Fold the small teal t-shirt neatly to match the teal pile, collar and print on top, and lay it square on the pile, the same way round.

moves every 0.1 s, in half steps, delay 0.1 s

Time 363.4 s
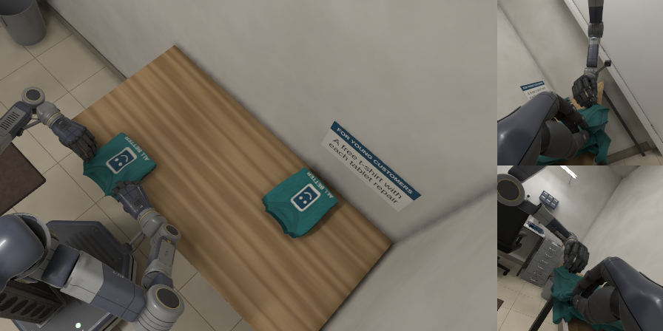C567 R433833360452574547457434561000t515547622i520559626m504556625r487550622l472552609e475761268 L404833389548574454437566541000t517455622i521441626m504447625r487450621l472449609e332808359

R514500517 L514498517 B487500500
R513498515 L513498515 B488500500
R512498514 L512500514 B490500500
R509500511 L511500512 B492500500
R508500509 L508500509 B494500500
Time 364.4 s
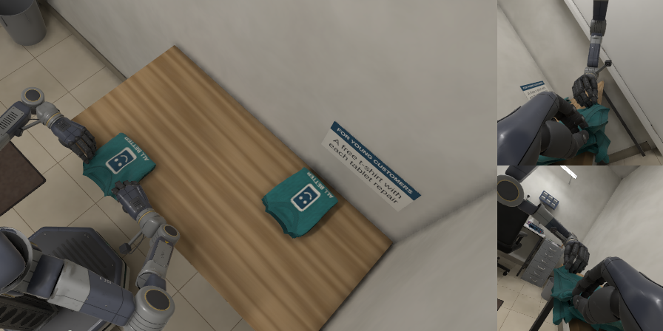C567 R433833360452574547457433561000t515547622i520559626m504556625r487550622l472552609e472761267 L404833389548574454437566541000t517455622i521441626m504447625r487450621l472449609e330808360

R497500499
hold
hold
hold
Rt504521489
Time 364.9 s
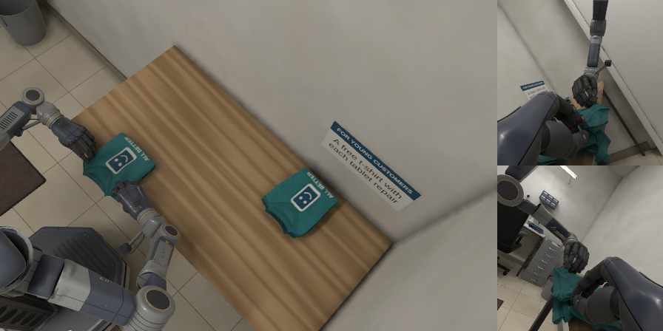C567 R433833360452574547457434561000t515547622i520559626m504556625r487550622l472552609e472762267 L404833389548574454437566541000t517455622i521441626m504447625r487450621l472449609e330808360

Rt503515493i500484494m500493497r500502500l500501500
R498500501t501501499i501492497m500498498r500506500l500505500
Rt500490503i501498499m500502500r500508500l500507500
Rt500488503i500499499r500507500
Rt500488503m500502500l500504500
Ri500502500m500503500r500504500l500504500
Rt500497500i500502500m500502500
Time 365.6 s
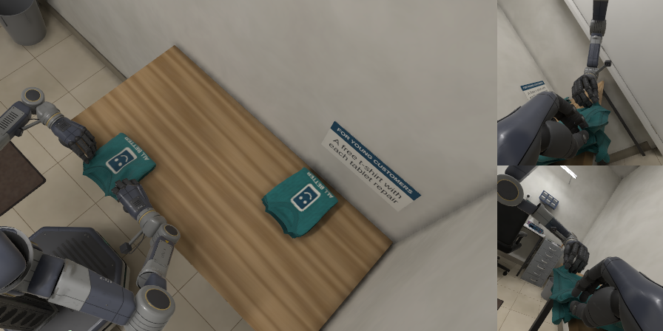C567 R433834360452574547457434561008t515535625i521558625m504558625r487558622l472560609e472762267 L404833389548574454437566541000t517455622i521441626m504447625r487450621l472449609e330808360

R497500499r500502500
hold
Rt500499500i500502500m500502500r500502500l500502500
hold
Rt500497500i500503500m500503500r500503500l500503500
R499498498
hold
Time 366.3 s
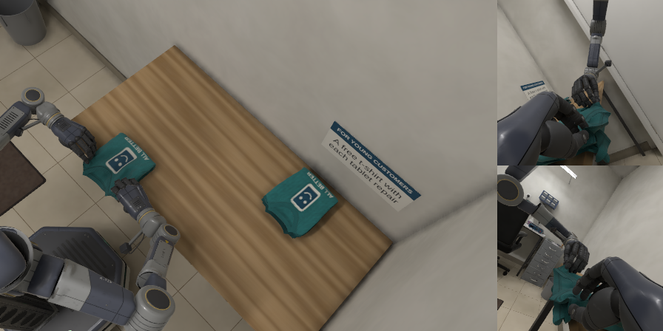C567 R433834360452574547457434561016t515532624i521562625m504563625r487563621l472565609e472762267 L404833389548574454437566541000t517455622i521441626m504447625r487450621l472449609e330808360

hold
R499498498t500498500i500502500m500502500r500502500l500502500
R500496496502504499500
R501496495504508500500t500497500i500503500m500503500r500503500l500503500
R504496491505508501500r500503500
R508496486505508501500t500497500i500503500m500503500r500503500l500503500
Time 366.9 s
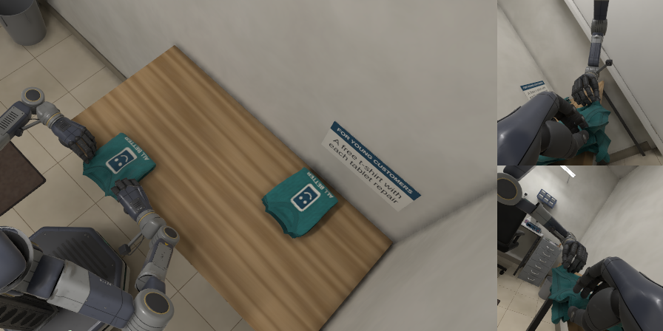C567 R433833359454573550459432561022t515529624i521565625m504565625r487566621l472568609e470763263 L404833389548574454437566541000t517455622i521441626m504447625r487450621l472449609e330808360

R509498483504508500500t500497500i500503500r500503500
R510498485504508500500t500497500i500503500m500503500l500503500
R510496485504508500500t500497500i500503500m500503500r500503500l500503500
R508496486504510500500t500497500i500503500m500503500r500503500
R504496491504510500500t500496500i500504500m500504500r500504500l500504500
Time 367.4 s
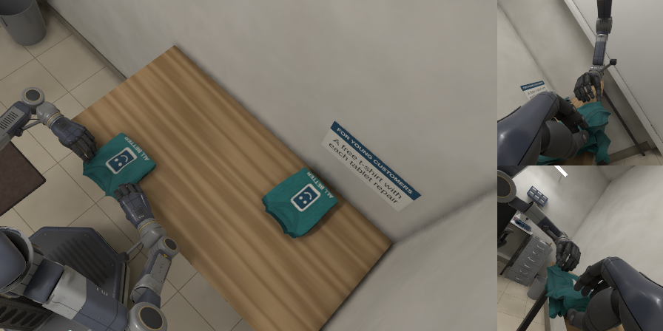C567 R437832355458571557464429561030t515525624i521569625m504570625r487570621l472572609e466764256 L404833389548574454437566541000t517455622i521441626m504447625r487450621l472449609e330808360

R501496495505508501500
R501496497505510501500t500495500i500504500m500504500r500504500l501505500
R500498500505514501500t500497500l501503500
R496502500507514500500t500494500i500505500m500505500r500505500l500505500
R496504500507514500500t501497500i500502500m500502500r500503500l500502500
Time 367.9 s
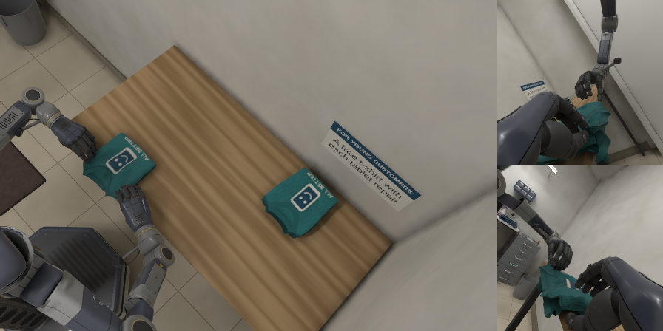C567 R438832355464567565472426561040t514519624i521575625m504575625r487575621l473578609e461768250 L404833389548574454437566541000t517455622i521441626m504447625r487450621l472449609e330808360

R497506502507514500500t501494500i500506500m500506500r500506500l500506500
R497506502509514499500t500498500i500502500m500502500r500502500l500502500
R497508502507514500500t500494500i500507500m500507500r500506500l500504500
R497510502507516500500t500497500i500502500m500502500r500502500
R497510502507516500500t500493500i500506500m500506500r500506500l500506500
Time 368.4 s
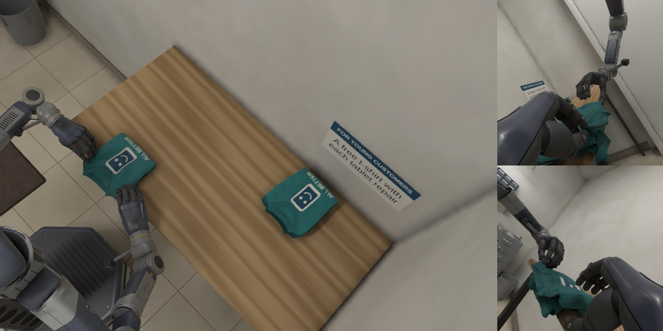C567 R438834356473562574481421558054t515513624i521582625m504582625r487582622l472583609e451775246 L404833389548574454437566541000t517455622i521441626m504447625r487450621l472449609e330808360

R497510502507514500500t500497500i500502500m500502500r500502500l500503500
R498510501507514500500t500495500i500506500m500506500r500506500l501503500
R498510501507514500500t500498500i500503500m500503500r500503500l500502499
R497508502507514500500t500496500i500504500m500504500r500505500l500504499
R497508502507514500500t500497500
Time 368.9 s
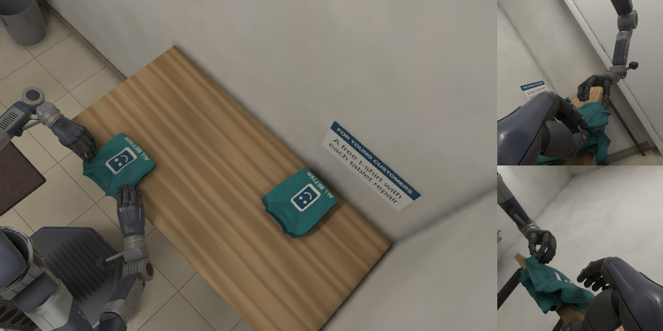C567 R438837357485555582490417554066t515506624i521588625m504588625r487588622l472590609e442782244 L404833389548574454437566541000t517455622i521441626m504447625r487450621l472449609e330808360

R498506504505508501500t500496500i500503500m500503500r500503500l500503499
R499504505503502501500t500497500i500503500m500503500r500502500l500502499
R498506508r500502500
R496506509
R496504509t500499500
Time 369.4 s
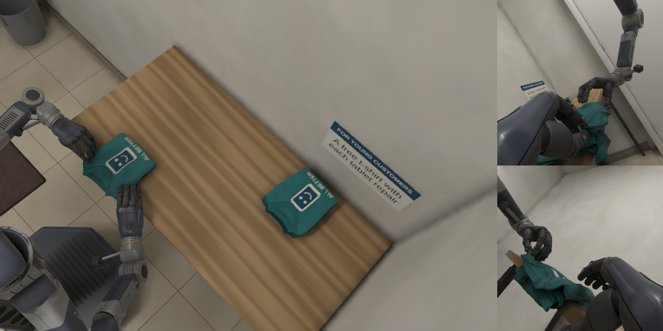C567 R438838358487553584493415552074t515503624i521591625m504591625r487592622l473590609e439786245 L404833389548574454437566541000t517455622i521441626m504447625r487450621l472449609e330808360

R498502508
R499502505
hold
hold
hold
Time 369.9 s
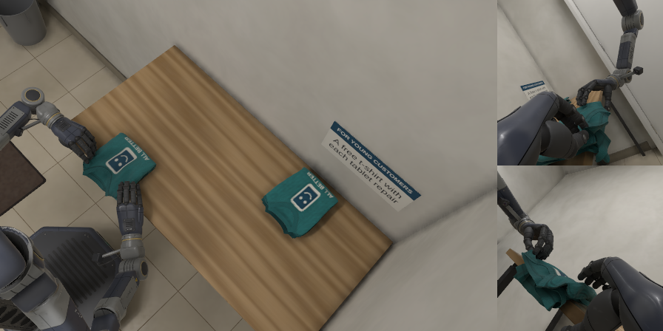C567 R438839360487553584493415552074t515502624i521591625m504591625r487592622l473590609e439787246 L404833389548574454437566541000t517455622i521441626m504447625r487450621l472449609e330808360

R496500505t500494500i500506500m500506500r500506500l500507497
R493500511t500496500i500505500m500505500r500504500l499507497
R492502514t500494500i500507500m500507500r500507500l500507497
R491502512499502498500t500496500l499507497
R491500512t500496500m500503500
R491500512
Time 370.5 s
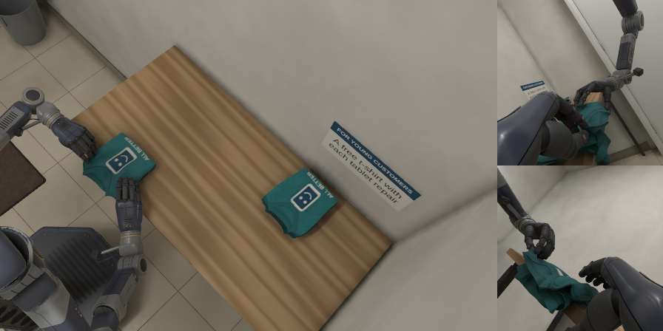C567 R436840364488554584492416553091t515494624i521600626m503599626r487600622l473599605e438788248 L404833389548574454437566541000t517455622i521441626m504447625r487450621l472449609e330808360

R491500512
R490500510i500501500m501501500r500501500
R489498513l500501500
R489498513
R487498514
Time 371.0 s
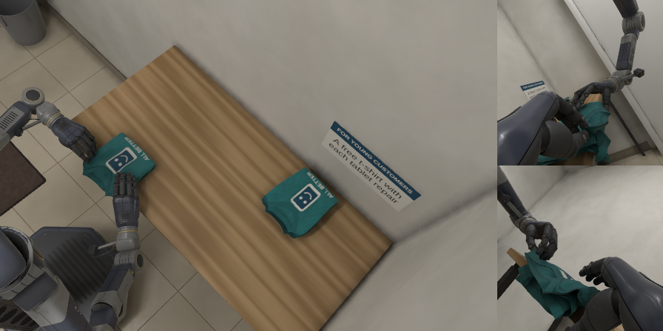C567 R433840367488554584493416553093t515493624i522601626m504600626r487601622l472599605e437790250 L404833389548574454437566541000t517455622i521441626m504447625r487450621l472449609e330808360

R487498514
R487498514
R489500513t500501500
R490500510
R492498507i499499500r500498500l499500500
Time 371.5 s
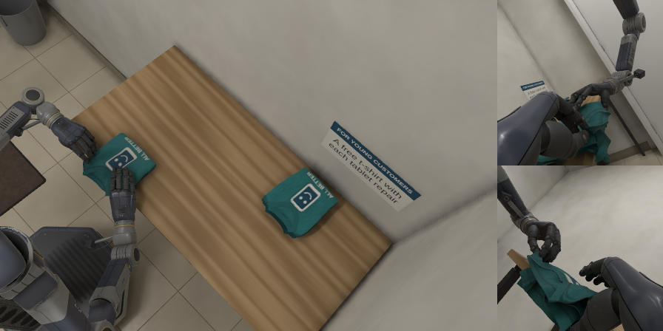C567 R431840371488553584492415553092t515494625i522601626m504600626r487601622l472599605e436792252 L404833389548574454437566541000t517455622i521441626m504447625r487450621l472449609e330808360

R493494504t500505501i499497501m500499500r500494500l500497501
R494492501t500502500i500497500m500497500r500497500l500499500
R494490497t500506501i500497501m500499500r500497500l500499500
R494488494t500514502i500493501m500497500r500498500
R496488493t500500499i500499500m499500500
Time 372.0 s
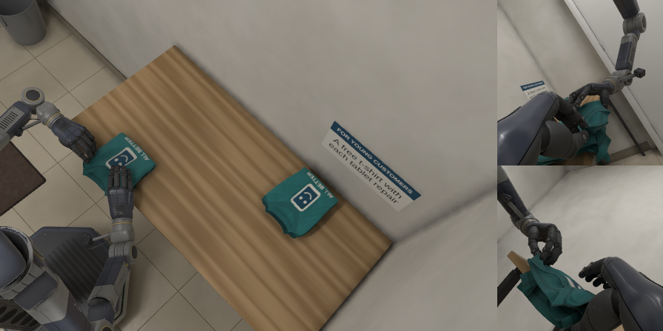C567 R429838371488554584492416553085t515498625i521598626m504599626r487597622l473593608e436792251 L404833389548574454437566541000t517455622i521441626m504447625r487450621l472449609e330808360

R496490493t500505500i500499500m500498500l499502499
R497490495t500514500i500495500m500495500r500499500
R497492495t500520501i500491501m500493500r500498500l499502499
R497492495t501525498i500487500m500491499r500497500l499501500
R498492497i500491500m500493500r500496500l499500500
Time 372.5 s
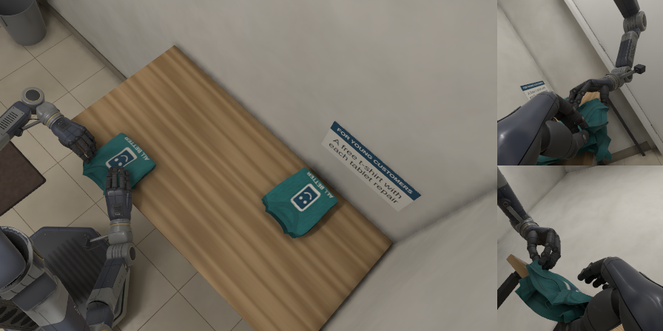C567 R429836370488554584492416553063t517512626i521588627m504592625r487594622l473591608e436790249 L404833389548574454437566541000t517455622i521441626m504447625r487450621l472449609e330808360

R501494497502500499500t499518496i500491499m500493500r500494500l500498501
R501492497t499520493i500486497m500487499r500492500l500496501
Rt497509497i500492498m500491499l500497500
R499494498t497492501i500500499m500496500r500494500l499497500
R498494497t498475504i500511501m500505501r500498500l500498500
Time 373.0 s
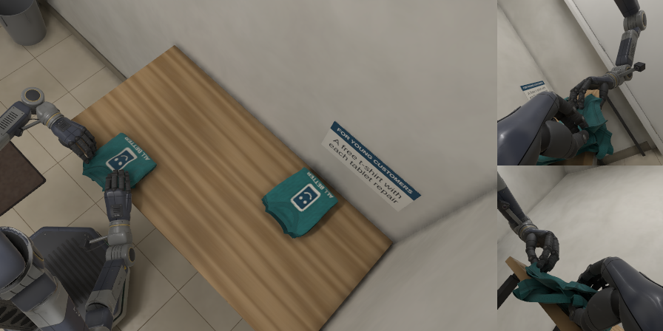C567 R429834369488553584492415553024t517536621i521572625m504578624r487585622l473587609e436790248 L404833389548574454437566541000t517455622i521441626m504447625r487450621l472449609e330808360

R497494495t498483503i500505501m500500501r500494500l500493500
R497496495t499489501i500504500m500501500r500498500l501496500
R500500496t500492500l500498500
R501498497t500495500
R500496496t500498500
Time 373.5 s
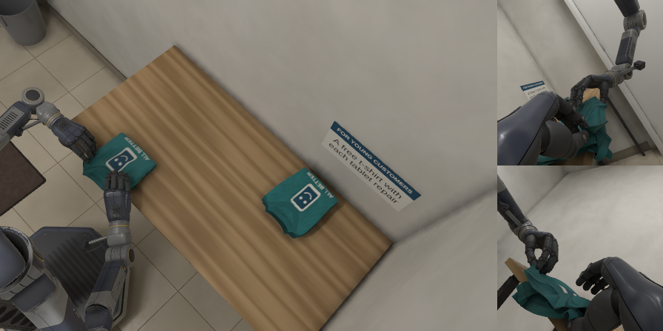C567 R429833368489553584492415553052t515513624i521580625m504580625r487581622l472583609e436789247 L404833389548574454437566541000t517455622i521441626m504447625r487450621l472449609e330808360

hold
Rt500501500
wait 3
R499500498t500503500i500499500r500494500l500494500
R499502498t501511499i500494500m500497500
R498502497t500505500i500495500m500495500
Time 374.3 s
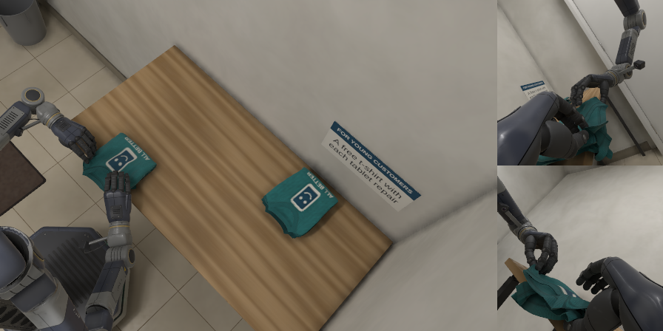C567 R429833368488553584492415552050t515514624i521580625m504580625r487578622l472580609e436789247 L404833389548574454437566541000t517455622i521441626m504447625r487450621l472449609e330808360

R498502497t500504500i500495500r500497500l500497500
R500502496t499501500i500496500m500495500
R500504496t500503500i500498500m500499500r500496500l500496500
Rt501514498i500493499m500497500r500496500l500496500
R499502498t500504500i500496500m500495500r500496500l500496500
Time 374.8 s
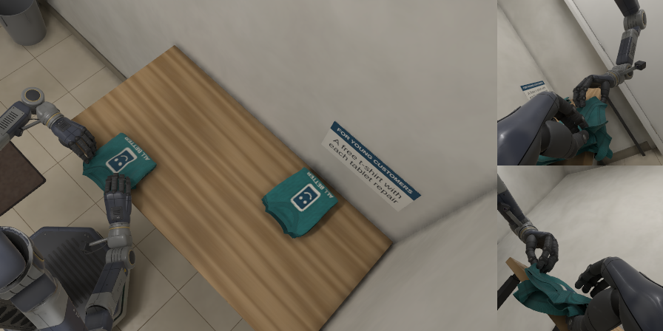C567 R429834367488553584492415553037t515521624i521573625m504574625r487572622l472574609e436789247 L404833389548574454437566541000t517455622i521441626m504447625r487450621l472449609e330808360

R499502498
R498502497t499499501i500497501m500495500r500497500l500497500
R498502497t500501500i500499500m499500500r500496500l500496500
R500502496t501513497i500493498m500498499r500495500l500496500
R500502496t502525492i500487496m500494498r500495500l500496500
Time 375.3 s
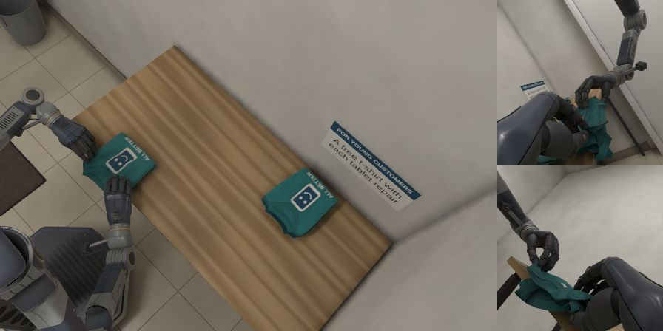C567 R429835366488553584492415552023t515529624i521566625m504569625r487566622l472568609e436789247 L404833389548574454437566541000t517455622i521441626m504447625r487450621l472449609e330808360

R500504496t503529489i500485495m501491497
Rl501497500
R499502498t502516493i499489497m500494499r500498500l501497500
R498502497r500497500
R498502497t502516493i499488496m500495499l500497500
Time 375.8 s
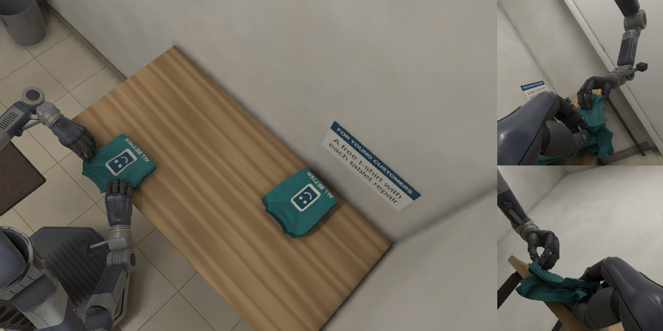C567 R429836366488553584492415552004t516543620i521561624m504562623r487562622l473564609e436789247 L404833389548574454437566541000t517455622i521441626m504447625r487450621l472449609e330808360

R500504496t502518492i500487496m500494499r500497500l500497500
Ri500486496r500497500l500497500
R498502497t502519491i499486495m500494498
R498502497t502520491i499485495m500493498r500497500l500498500
R498502497
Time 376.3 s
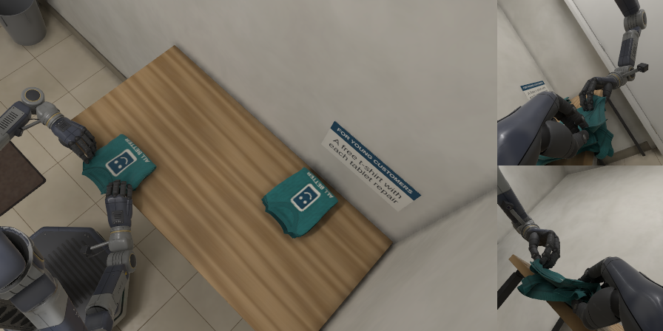C567 R429837365488553584492415552003t516542621i521560625m504561624r487559622l473560609e436789247 L404833389548574454437566541000t517455622i521441626m504447625r487450621l472449609e330808360

R499502498
R501502497t503521490i499484494m501493497r500497499l500498500
hold
R499500498i499483494
Rt502522490m500493497
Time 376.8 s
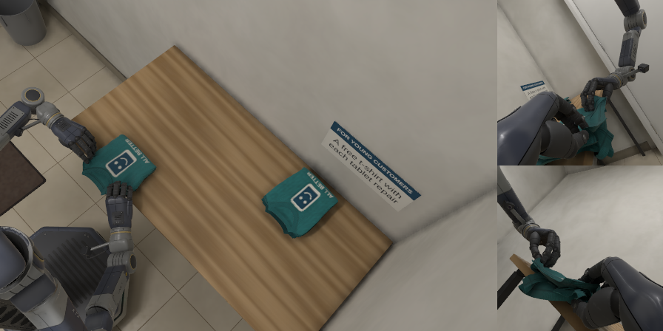C567 R429837365488553584492415552003t517542622i522560625m504560624r487557622l472557609e436789247 L404833389548574454437566541000t517455622i521441626m504447625r487450621l472449609e330808360

hold
Rm500492497l500499500
Rr501497500
Rt502523489i498482493
Lt502477488
Rr500498499 L499500498t501484492i499515494m500505497r500498500l500498500
L498500497t499499499i499507497m500499499r500493500l500494500
Rl500499500 L497500495t499510502i499500499m500494500r501492500l500490500
L498500497t498511502m500494501r500492500l501494500
Rm501492497 L498500497t499514502i500497500m500492501r500493500l500493500
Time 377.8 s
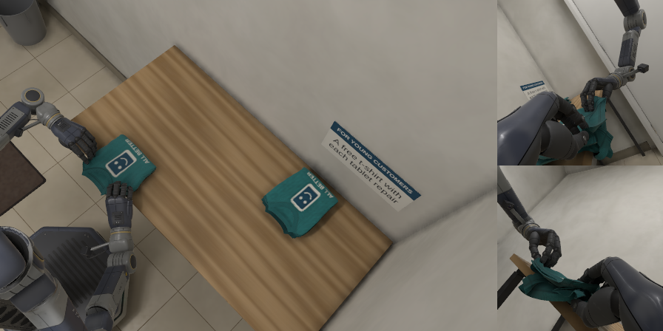C567 R429837365488553584492415552003t517542622i522560626m504560625r487556622l472556609e436789247 L403834388548574454437566541002t515459623i521442625m504444624r488444621l472441609e329808359

L498500497t500508501i500496500m500496501l500495500
L498500497i500496500m500496500r500496500l500495500
L498498497t500502500i500496500m500497500r500496500l500496500
L495496499501496497500t500502500l500497500
L492496502499494494500t500503500i500497500m500497500r500496500l500496500
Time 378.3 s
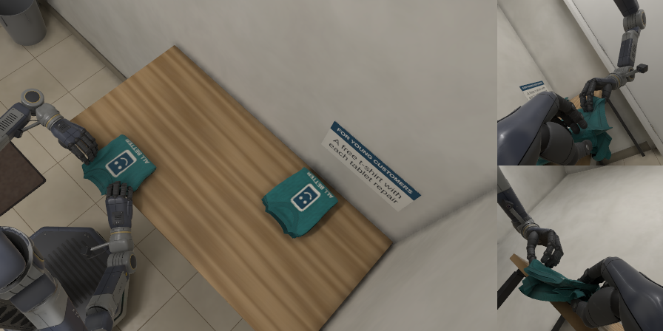C567 R430837365488553584492415552003t517542622i522560626m505560625r487556622l472556609e436789247 L403833388549574454437567540019t515470624i521436625m504436625r487436621l472434609e329808358

L487498505498492492500
L483498507498492492500t500504500i500497500m500497500r500497500l500497500
L483496510499492494500i500497500m500497500r500498500l500498500
L482496513499492494500t500503500i500497500m500497500r500497500l500497500
L484498512499492494500t500503500i500497500m500497500r500497500l500497500
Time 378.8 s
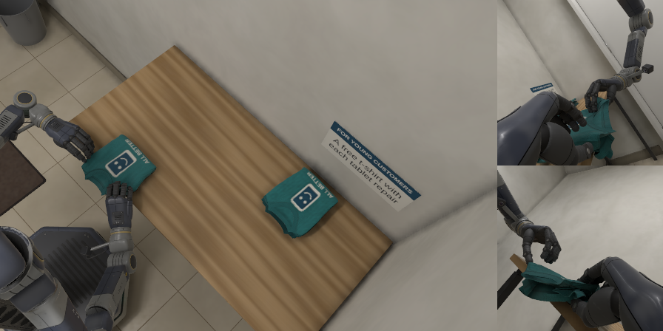C567 R429837365488553584492415552003t517542622i522560626m505560625r487556622l472556609e436789247 L400833390557570457439571535027t515474624i521432625m504432625r487432621l472430609e328808355

L484498509499492494500t500504500i500497500m500497500r500496500l500496500
L488496507498492492500i500496500m500497500
L491496505499492491500t500503500m500497500r500497500l500497500
L494498501499490491500t500504500i500496500m500496500r500496500l500496500
L497498499497488488500
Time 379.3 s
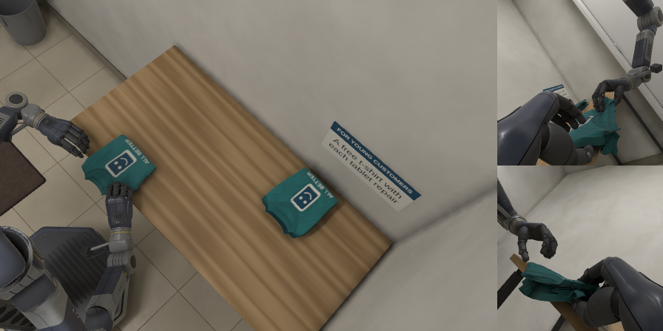C567 R429837365488553584492415552003t517542622i522560626m505560625r487556622l472556609e436789247 L397832392565565461442576529036t515479624i521427625m504428625r487427621l472425609e327808352

L499500498497486488500t500505500i500496500m500495500r500496500l500496500
L499504498497484488500m500497500
L499506498497484488500t500505500i500495500m500495500r500495500l500495500
L497506499499486487500i500497500m500497500r500497500l500497500
L497508499498486485500t500505500i500495500m500495500r500495500l500495500
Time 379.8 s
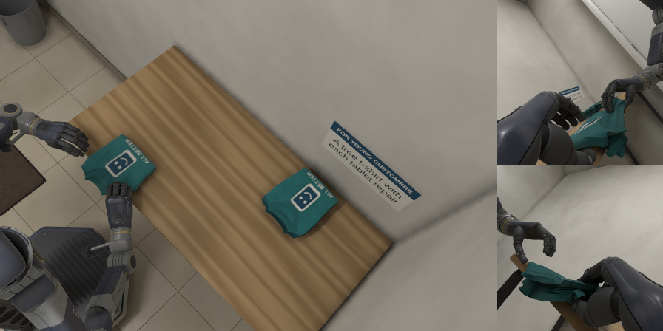C567 R429837364488553584492415552003t517542622i522560626m505560625r487556622l472556609e436789247 L398832393577556470448583520048t515485624i521422625m504421625r487421621l472419609e325807347

L499508498496486486500i500497500m500497500r500497500
L499510498497486488500t501505500i500494500m500495500r500495500l500495500
L499510498497486488500i500497500m500497500r500497500l500498500
L497510499497486488500t500505500i500495500m500495500r500495500l501496499
L496510498497484488500
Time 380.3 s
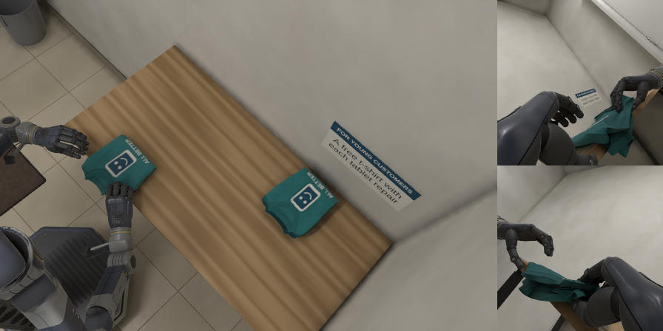C567 R430837365488553584492415552003t517542622i522560626m505560625r487556622l472556609e436789247 L398835393587545479457589511060t515491624i521415625m504415625r487415621l472413609e324806343

L497510499499484487500t500505500i500495500m500495500r500495500
L499508498499486487500l500498500
L499508498496486486500t500505500i500495500m500495500r500495500l500496499
L497506499497486488500t500504500l500496499
L500504500499492494500t500504500i500496500m500496500r500496500l500496498
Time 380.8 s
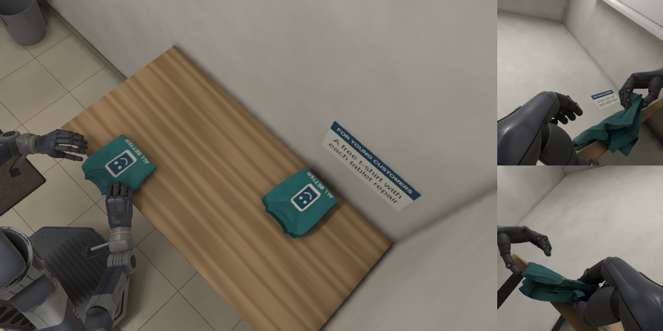C567 R430837365488553584492415552003t517542622i522560626m505560625r487556622l472556609e436789247 L398837393595532493468595503075t515498625i521408625m504408625r487408621l473407608e324805341

L503504498t500504500i500496500m500496500r500496500l500496498
L506504499t500504500
L509504499i500498500
L511502498
L509502499
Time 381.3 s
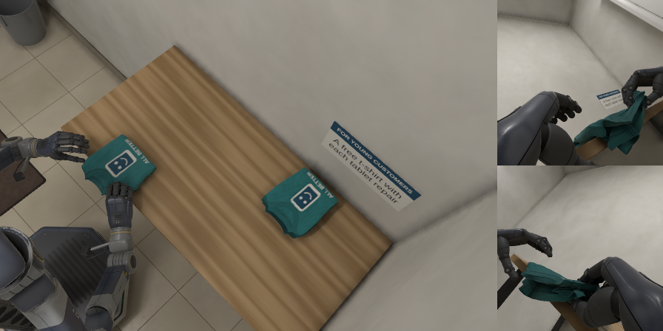C567 R430837365488553584492415552003t517542622i522560626m505560625r487556622l472556609e436789247 L400838393595531494469595502084t515503625i521404625m503404625r487404621l473407608e324806342

L504502500
hold
hold
L505500497t500504500i500495500m501495500r500495500l499493497
L510504494
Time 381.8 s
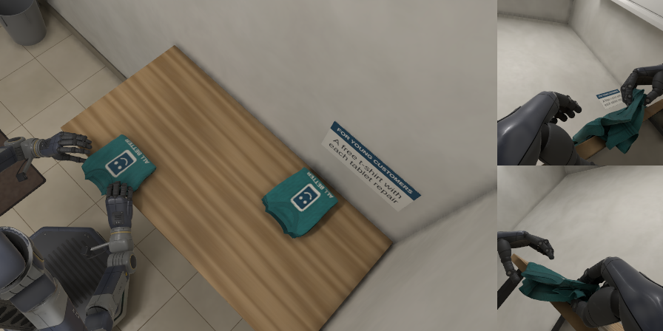C567 R430837365488553584492415552003t517542622i522560626m505560625r487556622l472556609e436789247 L401839393595531494469595502084t515503625i521404625m504404625r487404621l473406607e324806343

L512504493t500505500i500495500m500494500r500494500l499493497
L513504495499500498500t500503500i500497500m500496500l499496498
L512504493
L512502493r501499500
L511502491t500501500
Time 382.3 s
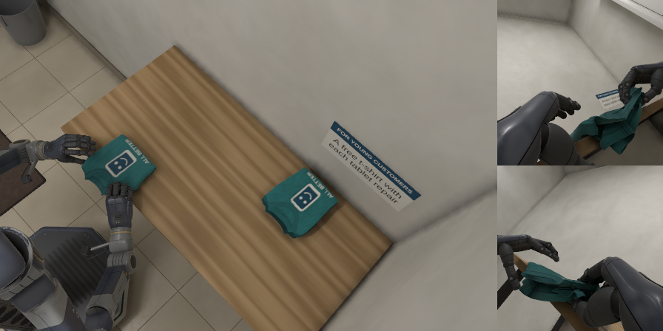C567 R430837365488553584492415552003t517542622i522560626m505560625r487556622l472556609e436789247 L405840392595531493469595502096t515509624i521398625m504397626r487397622l472398604e324806344

L512500493
L514500492
L515498489502500499500
L515498489
L515498489
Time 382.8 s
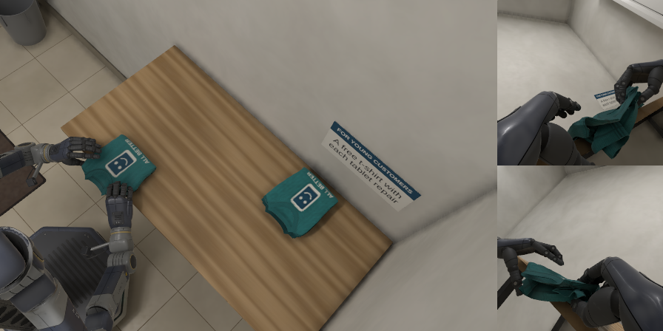C567 R430837365488553584492415552003t517542622i522560626m505560625r487556622l472556609e436789247 L410840389595531494470595502096t515510624i521398626m504397626r488396622l472398604e323806344

L515498489
L513498490t500499501i500499500m500501500
L509498492
L508498493t500498501i500501500m500502500r500502500l500501501
L504496495t500492502i500503501r500506500l501504502
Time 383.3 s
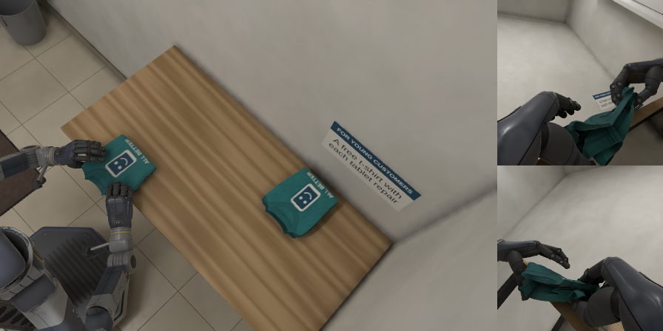C567 R430837365488553584492415552003t517542622i522560626m505560625r487556622l472556609e436789247 L414840387595531494470595502096t515509624i521398625m504398626r488396622l472398604e323806344

L500494496t500497501i500503500m500503500r500503500l500502501
L498492497t500495502i500503501m500501500r500505500l500503502
L498490497t501487502i500506501m500503500l500502501
L497490499t500501500i500499500m500501500
L497490499t500493501i500503500m500503500r500502500l500501501
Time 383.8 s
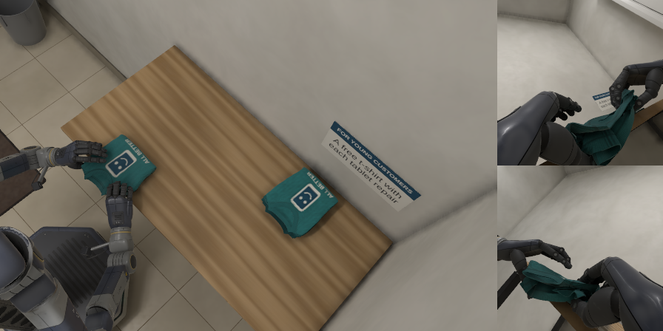C567 R430837365488553584492415552003t517542622i522560626m505560625r487556622l472556609e436789247 L414838386595531493469595502083t516500626i521404627m504401626r488403622l472403606e322806343

L497490499t498508498i500498499r500499500l500499499
L495492496t498498500r499501500l500501500
L493494495t499487502i500504501m500504500r499502500
L493496495t500482502i500507501m500504500l500501501
L493496495t501475501i499512501m500507500r500502500l500501501
